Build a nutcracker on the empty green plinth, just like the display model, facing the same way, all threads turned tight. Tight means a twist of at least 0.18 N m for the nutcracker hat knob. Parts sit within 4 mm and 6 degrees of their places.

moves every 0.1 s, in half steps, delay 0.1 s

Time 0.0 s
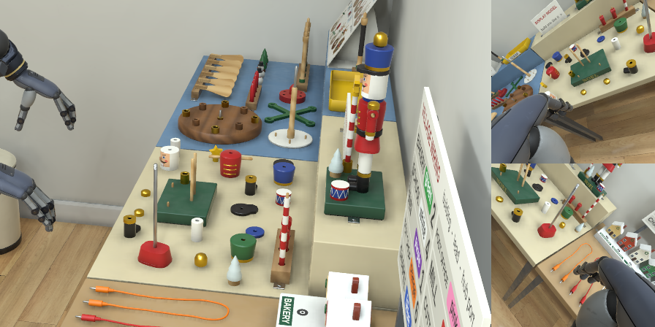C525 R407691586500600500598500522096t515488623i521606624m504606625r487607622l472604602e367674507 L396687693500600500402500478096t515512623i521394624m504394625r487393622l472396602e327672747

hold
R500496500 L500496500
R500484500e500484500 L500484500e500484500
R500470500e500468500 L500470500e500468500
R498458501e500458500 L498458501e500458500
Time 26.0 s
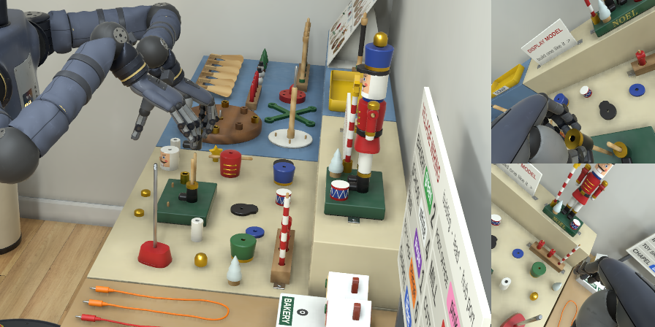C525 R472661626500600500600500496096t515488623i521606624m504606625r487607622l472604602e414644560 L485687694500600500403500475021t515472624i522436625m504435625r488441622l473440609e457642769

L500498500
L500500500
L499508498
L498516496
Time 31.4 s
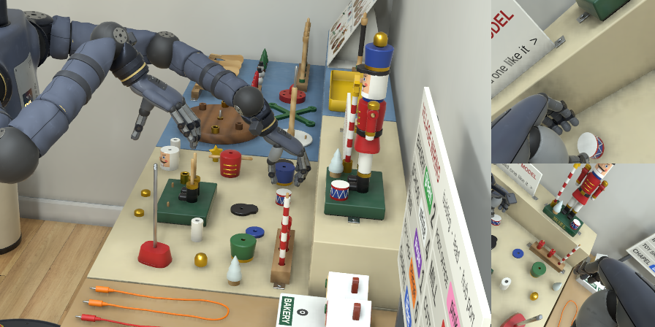C525 R472661626500600500600500496096t515488623i521606624m504606625r487607622l472604602e414644560 L540719703500600500400500500041t515482625i521425626m504427625r488425622l472424609e459658760

Lt500522500i496477500m502529467r501530477l504523490
Lt500524499i495478498m502524458r502532458l507537470
Lt500520497i496483497m502511465r504518455l505529457
Lm501503485r502505472l503512463
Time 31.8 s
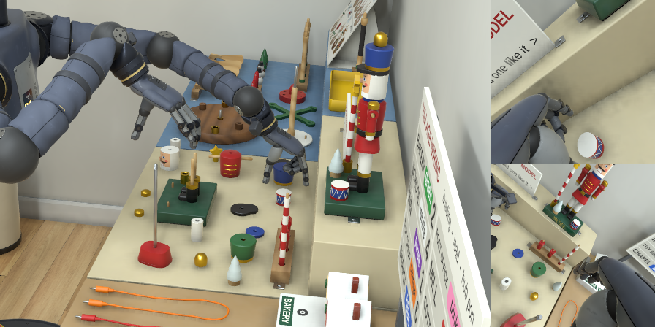C525 R472661626500600500600500496096t515488623i521606624m504606625r487607622l472604602e414644560 L540719703500600500400500500066t515508624i516398625m506456581r490460580l478461580e459658760

Lm500501494r500501490l501501483
Lm500500497r500500495l501500495
Ll500499497
Lt500490501i499505501l500499497
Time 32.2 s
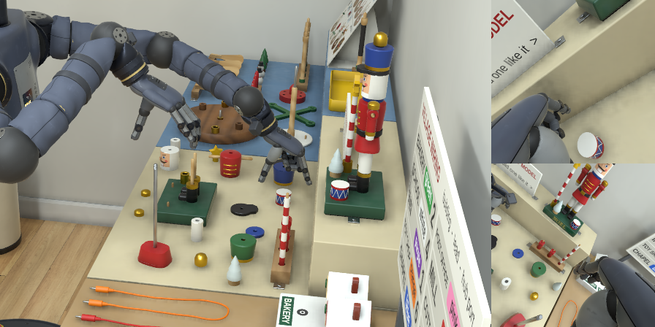C525 R472661626500600500600500496096t515488623i521606624m504606625r487607622l472604602e414644560 L540719703500600500400500500071t515513623i515396624m506457575r490460567l479462561e459658760

Lt500483502i500512501
L500500500500498500500t500484501i500512500
Lt500487500i500508499
Lt500488500i500509499
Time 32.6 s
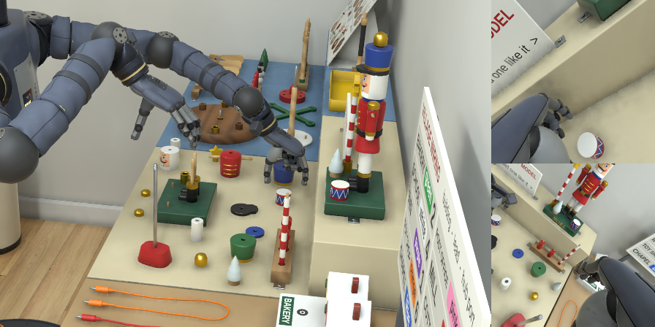C525 R472661626500600500600500496096t515488623i521606624m504606625r487607622l472604602e414644560 L540719703500600500400500499046t515494624i515410625m506457574r490460566l479461560e459658760

Lt500497500i500503500
Lt500494500i500508500m500500498r500500498l500500499
Lt500497500m500499500r499500500l500499500
Ll500500499
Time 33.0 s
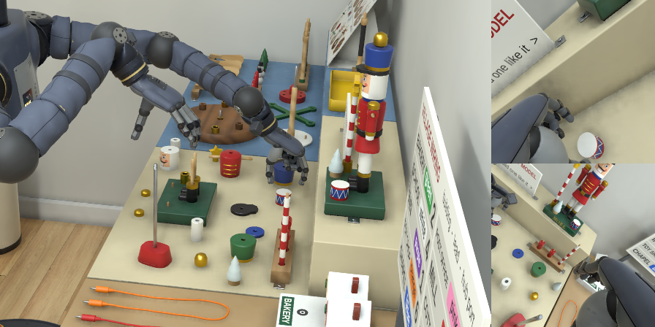C525 R472661626500600500600500496096t515488623i521606624m504606625r487607622l472604602e414644560 L540719703500600500400500499034t515487624i515418625m506457573r490460565l479461559e459658760

Lm500500501r500500501l500500501
Lt500498500i500504500l500501500
Lt501493499i501509499m500501497r500500498l500500498
L500504500t500501500i500499500m500501500r500500501l501500500
L500524500500502500500i500497500m500500501r500500501
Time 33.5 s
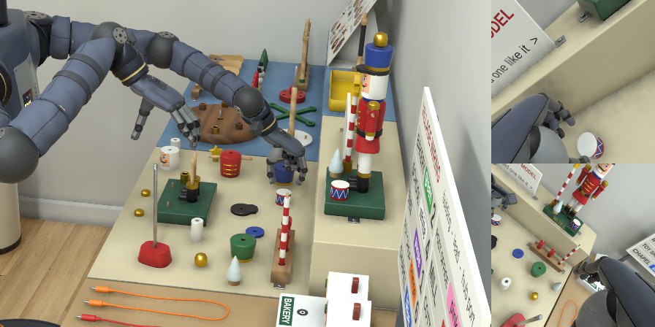C525 R472661626500600500600500496096t515488623i521606624m504606625r487607622l472604602e414644560 L540719703500600500400500499026t515482624i516426625m506457573r490460565l478461558e459659760

L500542500497504499500t499497500i499503500r500500501l500500501
L500544500t500495500i500505500
L501538502
L500520500t500496500i500504500
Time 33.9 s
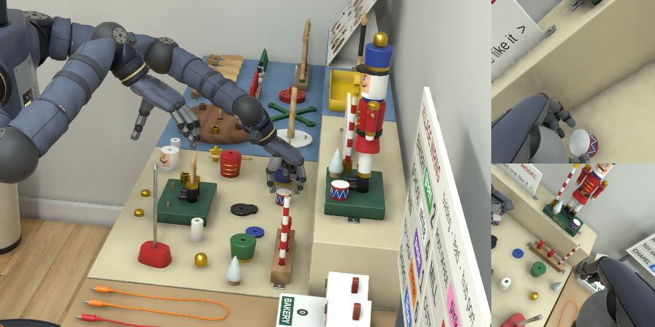C525 R472661626500600500600500496096t515488623i521606624m504606625r487607622l472604602e414644560 L540728703500600499400500501024t515481624i515426625m506457574r490460566l478461559e458664759

L498506501t500496500
Lt500496500i500504500
Lt500496500i500504500
Lt500497500i500503500m500500499
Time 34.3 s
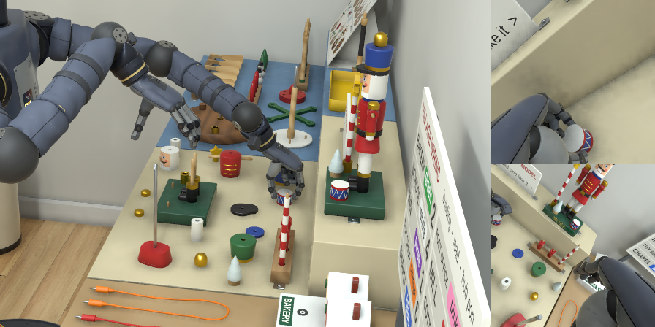C525 R472661626500600500600500496096t515488623i521606624m504606625r487607622l472604602e414644560 L540729703500600499400500501020t515477625i515429625m506457574r490460566l478461559e458664759

Lt501493499i501507499m500500497r500500498l501500498
Lt501489497i502511497r500500497
Lm500500497r500500497l501499497
Lt500488497i501512497m500500497r500500497
Lm500500497r500500497l501500498
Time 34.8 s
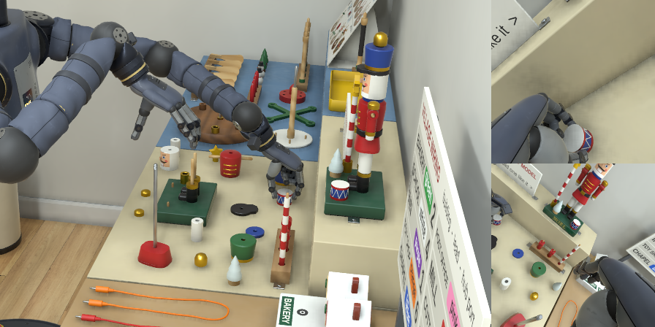C525 R472661626500600500600500496096t515488623i521606624m504606625r487607622l472604602e414644560 L540730703500600499400500501018t515477624i516430625m506457571r490460563l479460557e458664759

L499496498t501488498m500500497r500500497l500500498
L494480496m500500497r500500497l500500498
L483464490
L458460478m500500497r500499497l500499498e501472519
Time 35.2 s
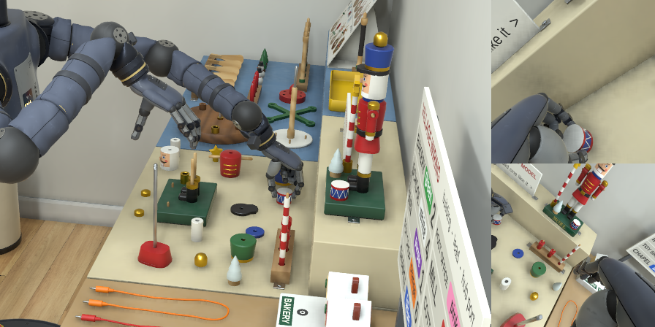C525 R472661626500600500600500496096t515488623i521606624m504606625r487607622l472604602e414644560 L539727702500600499400500501018t515476624i515430625m506456567r490460560l479460554e458662760

L435464464e499472522
L421464457e500480515
L415466453m500499498r500499499l500499498e502480506
L415466453501500502500
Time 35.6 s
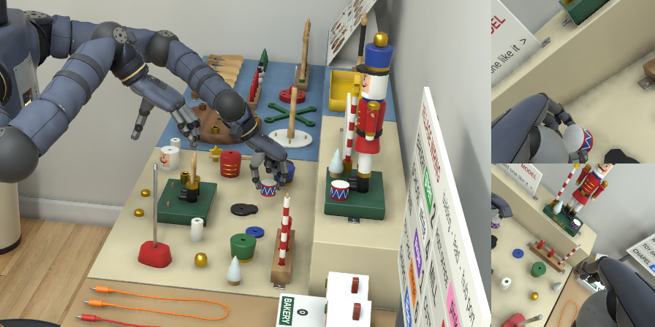C525 R472661626500600500600500496096t515488623i521606624m504606625r487607622l472604602e413644560 L525718694501600499400501501018t515476624i515430625m507456564r490459557l478459552e458657764

L415466453
L414466451m500499499r499499499
L413466452
L413464454e506478478
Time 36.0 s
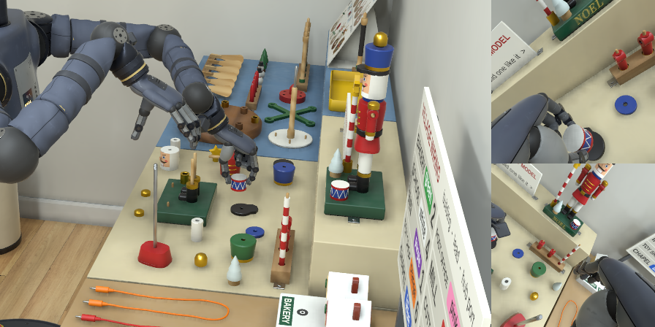C525 R472661626500600500600500496096t515488623i521606624m504606625r487607622l472604602e413644560 L506711684501600499400501501019t515476624i515430625m506455563r490458556l478458551e459654762

L413462454e507472471
L413460458
L414456465
L415448477
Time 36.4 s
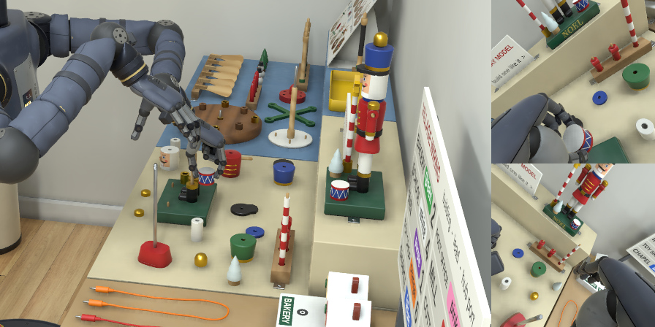C525 R472661626500600500600500496096t515488623i521606624m504606625r487607622l472604602e414645560 L487702675500600499400500501019t515476624i515430625m506455562r490458556l478458551e460649756

L422452494
L441492514
L461538527e500514520
L480572524
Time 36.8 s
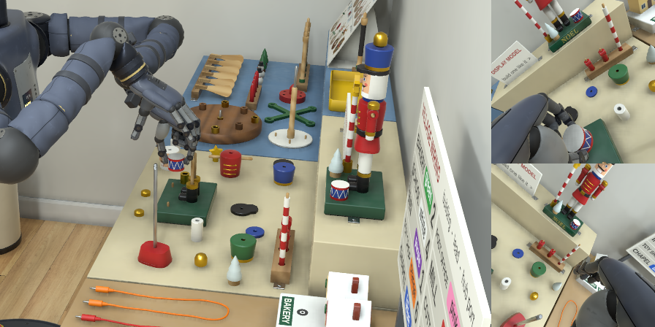C525 R472661626500600500600500496096t515488623i521606624m504606625r487607622l472604602e414645560 L472697675501600499400501501019t515476624i515430625m506455562r490458556l478458551e460648757

L491586510
L496576502
L500552500
L500526500
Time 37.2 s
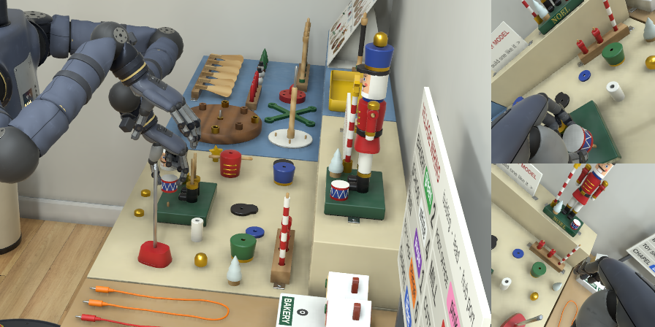C525 R472661626500600500600500496096t515488623i521606624m504606625r487607622l472604602e414644560 L471714677500600499400500501019t515476624i515430625m506455562r490458556l478458551e459657757

hold
hold
hold
L497506499
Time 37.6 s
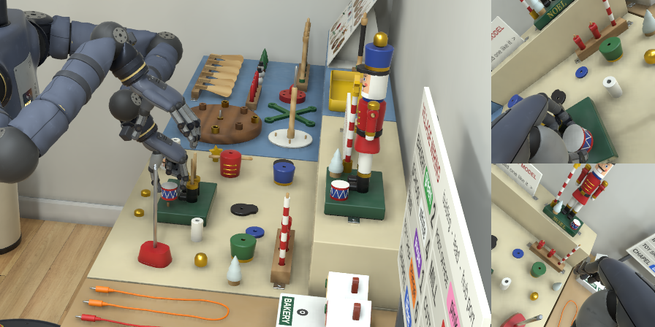C525 R472661626500600500600500496096t515488623i521606624m504606625r487607622l472604602e414644560 L471716677500600499400500501019t515476624i515430625m506455562r490458556l478458551e459658757

L497514497498500501500
L497520497
L498520501e499506498
L500520500e499506498
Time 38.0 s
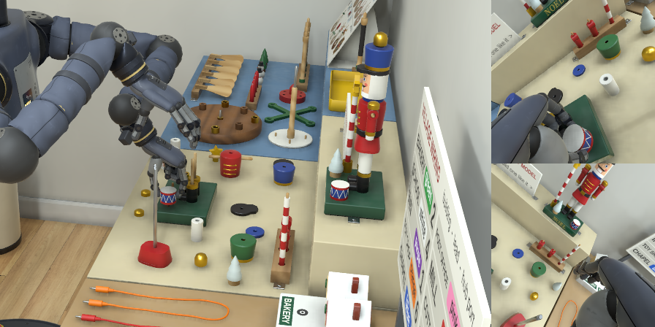C525 R472661626500600500600500496096t515488623i521606624m504606625r487607622l472604602e413644560 L470720677499600499400499501019t515476624i515430625m506455562r490458556l478458551e459660757

L500518500e499506498
L500512500
L500504500
hold
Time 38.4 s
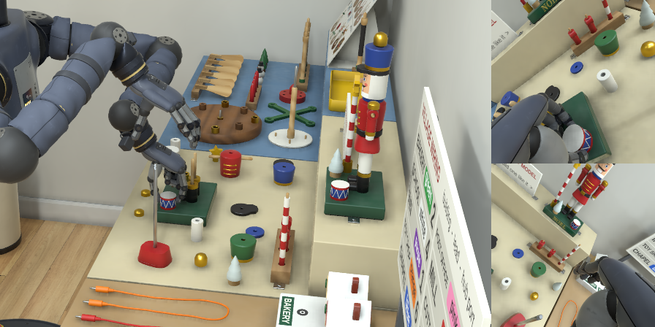C525 R472661626500600500600500496096t515488623i521606624m504606625r487607622l472604602e413644560 L470722677499600498400499501019t515477624i515430625m506455562r490458556l478458551e459661757

hold
Lt500494499i501506499
L500502500500498500500t501500500i500500501
Lt500502500i500499500
L499498498t500503500i500498500
L501484493498504501500t500504500i500497499
L502468484494508500500t500499500i500501500
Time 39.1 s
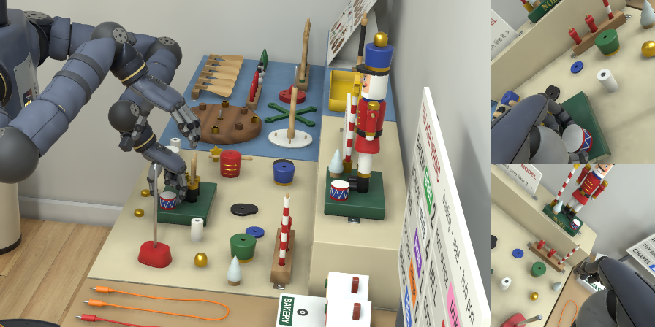C525 R472661626500600500600500496096t515488623i521606624m504606625r487607622l472604602e413644560 L470722676499600498400499501023t515479624i515428625m506455562r490458556l478458551e459660756

L504464459487516499500t500501500i500499500m500501502r500501501l500501501
L508468436481524501500m500501505r500503503
L516478424479526502500m500501506r500501506l500501504e502498484
L527486424479526502500i500499500m500500506r500501505e502500484
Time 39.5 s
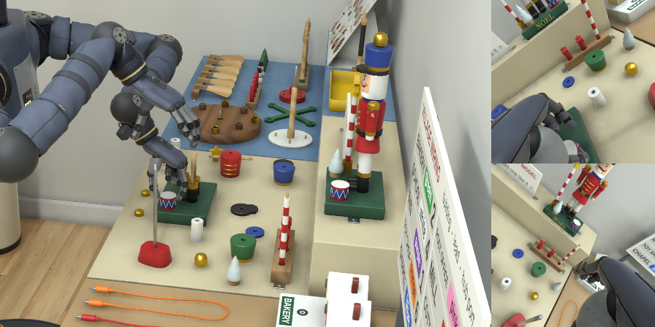C525 R472661626500600500600500496096t515488623i521606624m504606625r487607622l472604602e413644560 L471715665497599488401499515024t515480624i515427625m506456566r490460558l478459552e460659755

L552488439484520503500m500500506l501501506e501504487
L574492458488512503500m500501505r500500502l501500503e501502491
L572498481492508501500r500500502l500500503e500500496
L557502496m500500502r500500502l500500502
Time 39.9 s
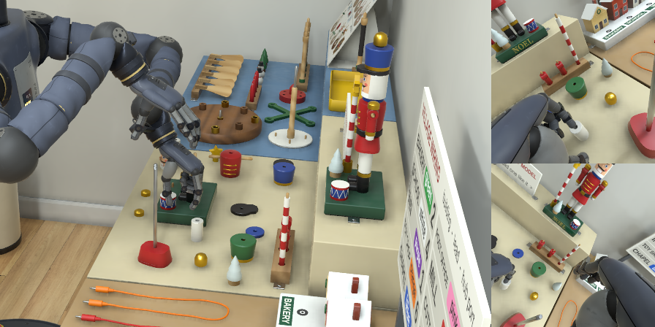C525 R472661626500600500600500496096t515488623i521606624m504606625r487607622l472604602e413644560 L483713653493597478404499528024t515481624i515426625m506457573r490460563l478460557e460659752

L533504501r500500502
L511502500497500499500r500500502
L500500500
Ll501501501
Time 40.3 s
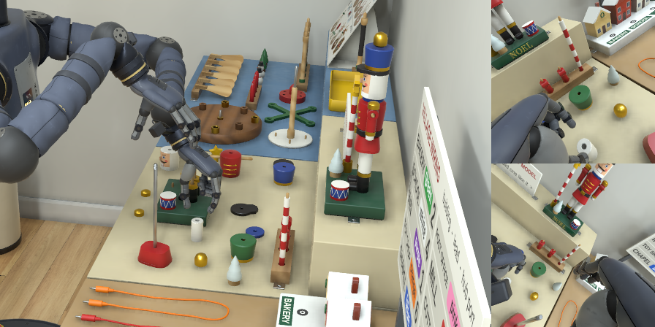C525 R472661626500600500600500496096t515488623i521606624m504606625r487607622l472604602e413644560 L489713653493597477404500529024t515481624i515426625m507456574r490460565l478460559e460660752

L500504500
L500524500
L498544501t500496500i500503500
L499548503t500495500i500504500
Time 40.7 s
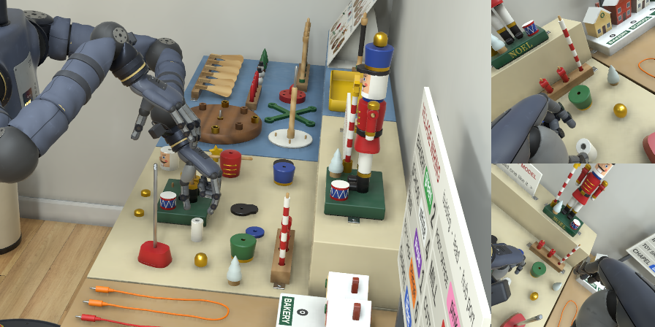C525 R472661626500600500600500496096t515488623i521606624m504606625r487607622l472604602e413644560 L489717653493597477404500529024t515481624i515426625m507456574r490460566l479461560e459663752

L501540502t500495500i500504500
L500524500t500496500i500504500
Lt500496500i500504500
Lt500496500i500504500
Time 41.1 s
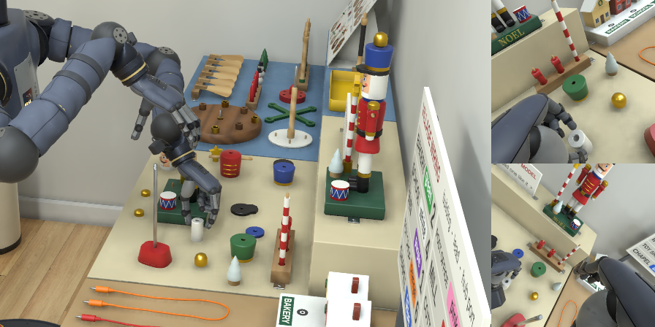C525 R472661626500600500600500496096t515488623i521606624m504606625r487607622l472604602e413644560 L489724653493597477404500529016t515475624i515431625m507456574r490460566l479461560e459667752

Lt500496500i500504500
Lt500496500i500504500
Lt500497499i500503499l500500499
Lt501493498i501507498m500500498r500499498l500499498
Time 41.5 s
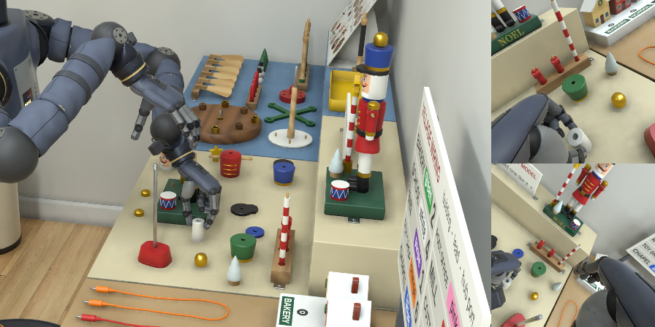C525 R472661626500600500600500496096t515488623i521606624m504606625r487607622l472604602e413644560 L489724653493597477404500529012t515472625i515433626m507456574r490460566l479461560e459666752

Lt501489497i502511497m500500497r500500497l501500497
Lm500500497r500500497l501500497
Lt501489497m500500497r500500497l501500497
L500496500m500500497r500500497e503488501
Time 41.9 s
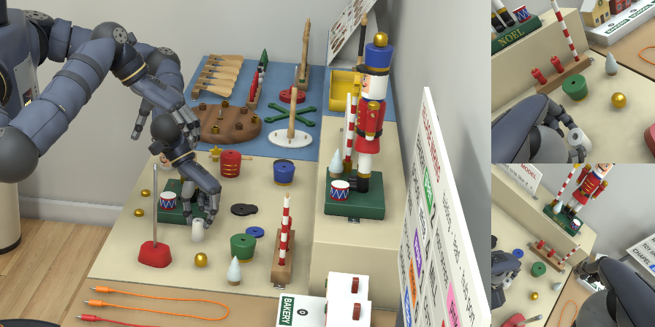C525 R472661626500600500600500496096t515488623i521606624m504606625r487607622l472604602e413644560 L489724653493597477404500529011t515471624i516435625m507456571r490460563l479461557e459666752

L500476500m500500497r500500497l500500498
L499452503m500500497r500500497l500500498
L496428510
L489412520500502500500m500500497r500499497l500499498
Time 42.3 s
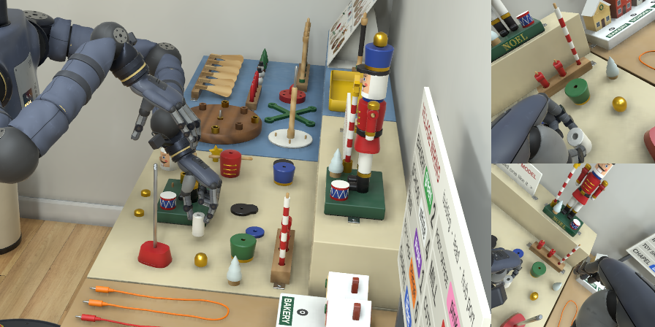C525 R472661626500600500600500496096t515488623i521606624m504606625r487607622l472604602e413644560 L489717654493597477404500529011t515471624i516434625m507456567r490460559l479461554e460661753

L482406536500504500500e501442539
L477408549m500500497l500499498
L474414563500504500500
L475424574500506500500m500499498r500499499l500499499
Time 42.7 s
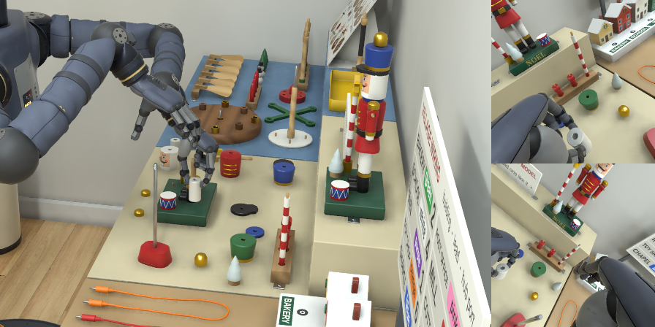C525 R472661626500600500600500496096t515488623i521606624m504606625r487607622l472604602e414645560 L485697662493597476405501530011t515471624i516434625m507456564r490459557l478459552e458649765

L484442585501510502500
L496460588501512502500e464478591
L507482578501512502500r499498499
L511502558501512502500
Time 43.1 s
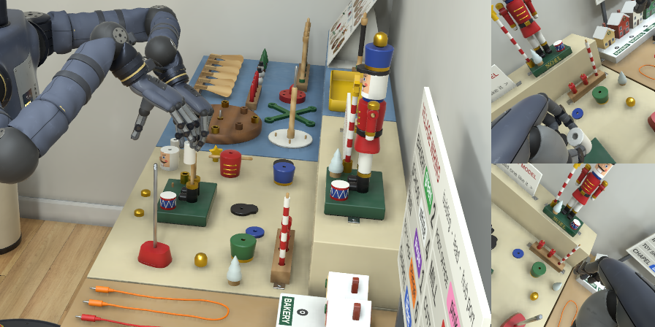C525 R472661626500600500600500496096t515488623i521606624m504606625r487607622l472604602e413644560 L482685680492597477407501537011t515471624i516434625m507455563r490459556l478459551e451645783

L509508531
hold
hold
hold
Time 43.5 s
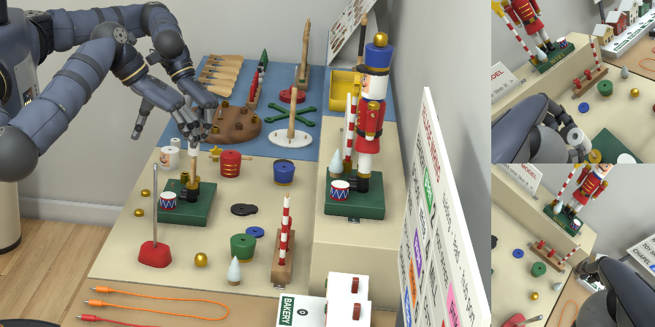C525 R472661626500600500600500496096t515488623i521606624m504606625r487607622l472604602e413644560 L484686686490597478409500541011t515471624i516434625m507455563r490457556l478459551e449646787

L498508501
L498516501
L498520501
L500524500
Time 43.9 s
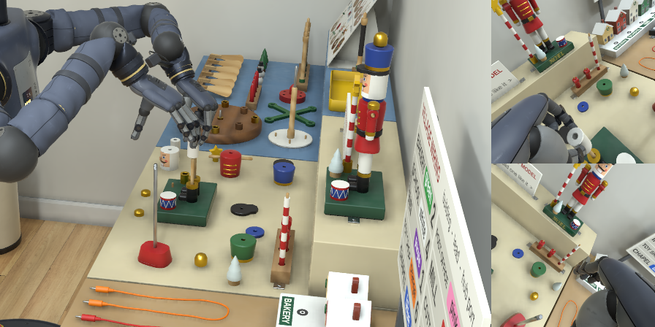C525 R472661626500600500600500496096t515488623i521606624m504606625r487607622l472604602e413644560 L483688686490597478409500541011t515471624i516434625m507455563r490457556l478459551e449647787

L500536500
L500548500
L498556501
L500556500e499524498
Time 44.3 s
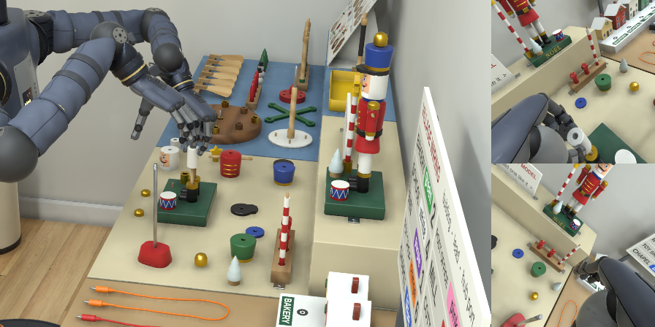C525 R472661626500600500600500496096t515488623i521606624m504606625r487607622l472604602e413644560 L483697686490597478409500541011t515471624i516434625m507455563r490457556l478459551e449653787

L500544500
L500526500
L500512500
Lt503489497
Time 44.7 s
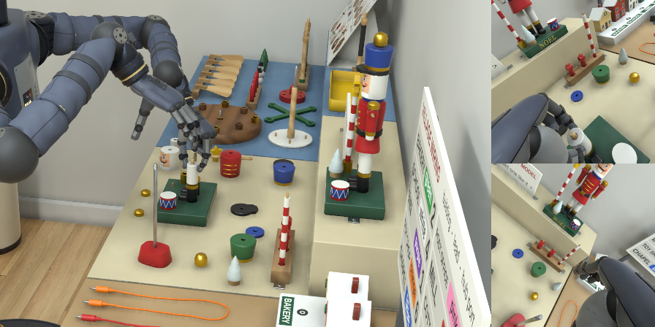C525 R472661626500600500600500496096t515488623i521606624m504606625r487607622l472604602e413644560 L483705686490597478409500541011t515471624i516434625m507455563r490457556l478459551e449656787

hold
hold
Lt500495499i500505499
L500500500500498500500t499500500i500500501
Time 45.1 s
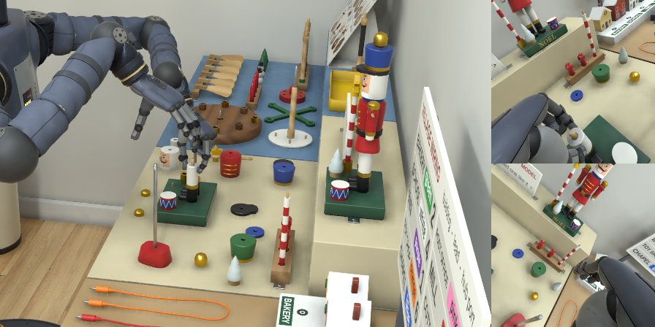C525 R472661626500600500600500496096t515488623i521606624m504606625r487607622l472604602e413644560 L483705686490597478409500541011t516471624i516434625m507455563r490457556l478459551e449656787

Lt499501500i500498500
L501500502t500502500i501497500
L504494509t500504500i500496500
L505486522t500507500i500494500m500501503r500501502l500501501
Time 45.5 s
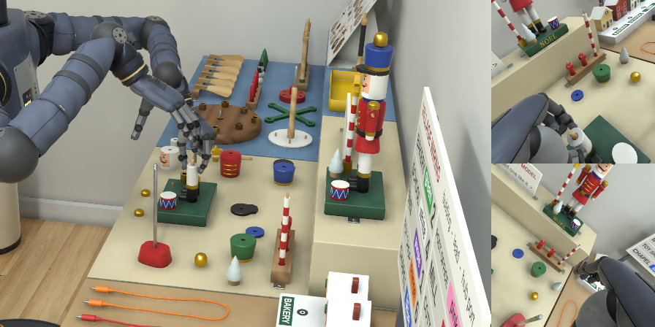C525 R472661626500600500600500496096t515488623i521606624m504606625r487607622l472604602e413644560 L484705687490597478408500540015t515473624i516432625m507455563r490457556l478459551e449656787

L502478547m500501507r501503503l501503503
L501478574500496500500t500504500m500502507r500502506l501502505
L492486594500492500500t500502500i499499500m500500506r500501504l501501503
L483498605500490500500m499500505l500500502e428492580
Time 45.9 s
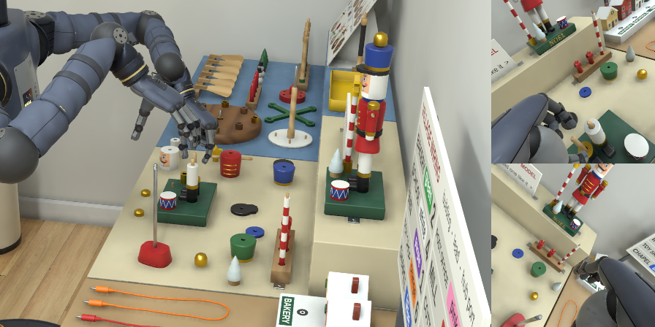C525 R472661626500600500600500496096t515488623i521606624m504606625r487607622l472604602e413644560 L484701699491597477408500538023t515480624i516426625m507457570r490460560l479461555e440654799

L479510609500490500500r500500502l500499503e418490578
L475516606500490500500
L473520605501490502500r500500502l501500503
L473522605501490502500r500500502
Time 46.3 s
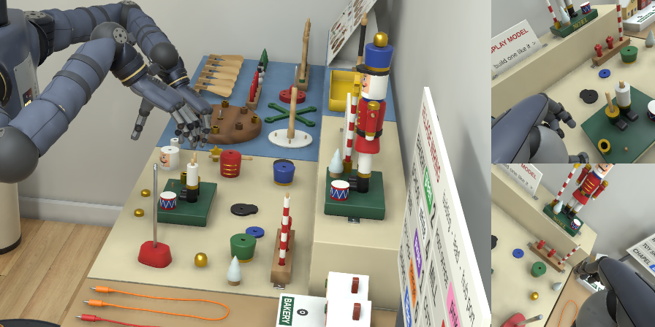C525 R472661626500600500600500496096t515488623i521606624m504606625r487607622l472604602e413644560 L479703723493597477405501531024t515480624i515426626m506457574r490460563l478460558e420653816

L473522605500492500500r500500502
L472522603500492500500r500500502l500500501
L473522605503492501500
L472522603503494501500
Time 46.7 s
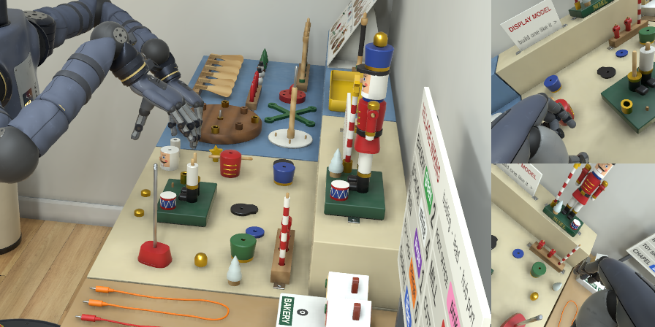C525 R472661626500600500600500496096t515488623i521606624m504606625r487607622l472604602e413644560 L473708746495597476403500524024t515480624i515426626m506457574r490460565l479461560e397651825

L475522591500490500500
L480520571500486500500
L488514540501490502500
hold
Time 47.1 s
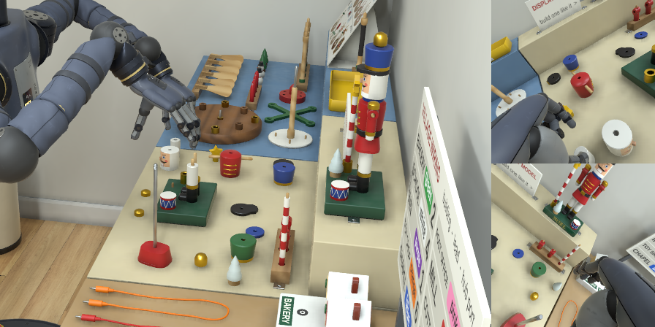C525 R472661626500600500600500496096t515488623i521606624m504606625r487607622l472604602e413644560 L468713764496597476401500516024t515480624i515426626m506457574r490460566l479461560e383649827

hold
hold
L499522498
L497544499499498498500t500496500i500505500
